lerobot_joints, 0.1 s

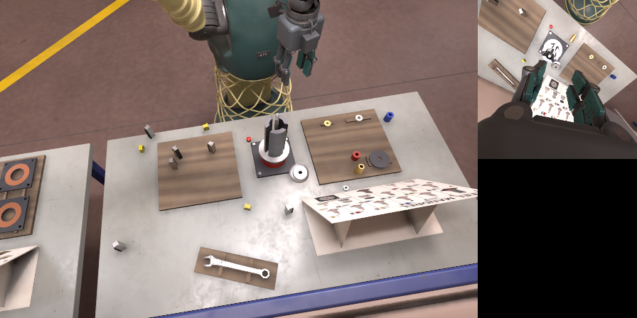R joints 152 23 57 89 -36 -93 37, 639 -43 451, 1 -1 -100, -23 97 -1, 49. Torso joints 508. Base. Camera 1122 -253 993, -45 4 -89, 22 97 -6
{"j1.pos": 152.2, "j2.pos": 22.9, "j3.pos": 57.2, "j4.pos": 89.3, "j5.pos": -36.0, "j6.pos": -92.9, "j7.pos": 36.7, "grip.pos": 43, "t1.pos": 507.9, "forward.pos": 0.0, "left.pos": 0.0, "turn_left.pos": 0.0}

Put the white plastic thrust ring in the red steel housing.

{"j1.pos": 150.6, "j2.pos": 18.6, "j3.pos": 60.9, "j4.pos": 87.7, "j5.pos": -34.5, "j6.pos": -92.4, "j7.pos": 33.0, "grip.pos": 43, "t1.pos": 507.4, "forward.pos": 0.0, "left.pos": 0.0, "turn_left.pos": 0.0}
